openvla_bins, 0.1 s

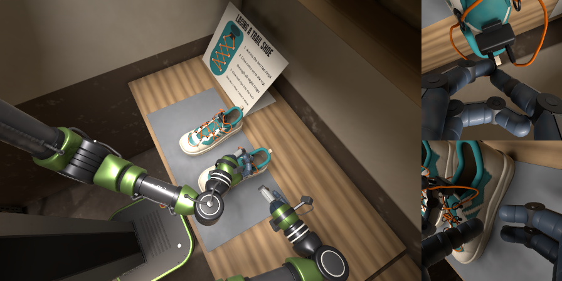R 188 165 637, -11 -35 93, 70 64 32, 15, tips 0 -16 130, 12 15 131, -12 15 130. L 135 69 656, 70 -16 70, -22 -97 0, 0, tips 0 7 144, 12 -6 145, -12 22 98. Base. Camera 800, 0 -41 -91

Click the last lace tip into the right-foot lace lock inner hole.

128 128 128 128 128 128 30 128 128 128 128 128 128 128 128 128 128 128 128 128 128 128 0 128 131 130 128 128 128 128 128 128 128 128 128
